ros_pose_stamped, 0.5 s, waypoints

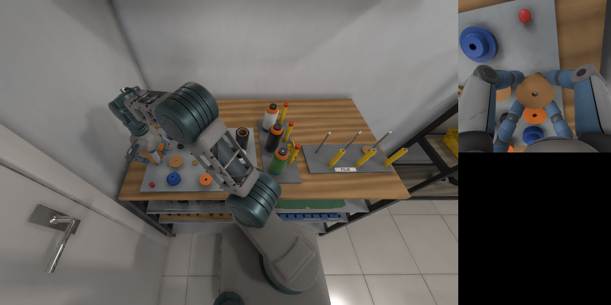R 420 484 62, 0 0 -100, 80 60 0, 52, tips 0 -35 158, 36 0 157, 0 36 157, -35 0 157. Base. Head 2 55. Camera 12 166 686, 57 2 -82, 3 -100 0
pose: {position: {x: 0.4197, y: 0.4844, z: 0.0616}, orientation: {x: -0.448, y: -0.894, z: -0.001, w: 0.001}}
gripper: {position: 0.0524}
thumb: {thumb_x: 0.0000, thumb_y: -0.0349, thumb_z: 0.1576}
index: {index_x: 0.0364, index_y: 0.0000, index_z: 0.1571}
middle: {middle_x: 0.0000, middle_y: 0.0365, middle_z: 0.1575}
ring: {ring_x: -0.0353, ring_y: 0.0000, ring_z: 0.1571}
base: {forward: 0.0000, left: 0.0000, turn_left: 0.000}
head: {pan: 0.033, tilt: 0.960}

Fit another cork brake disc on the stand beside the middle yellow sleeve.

pose: {position: {x: 0.4378, y: 0.3069, z: 0.1314}, orientation: {x: -0.516, y: -0.857, z: 0.000, w: -0.002}}
gripper: {position: 0.0374}
thumb: {thumb_x: 0.0000, thumb_y: -0.0229, thumb_z: 0.1535}
index: {index_x: 0.0212, index_y: 0.0000, index_z: 0.1515}
middle: {middle_x: 0.0000, middle_y: 0.0203, middle_z: 0.1519}
ring: {ring_x: -0.0213, ring_y: 0.0000, ring_z: 0.1520}
base: {forward: -0.0002, left: 0.0000, turn_left: 0.000}
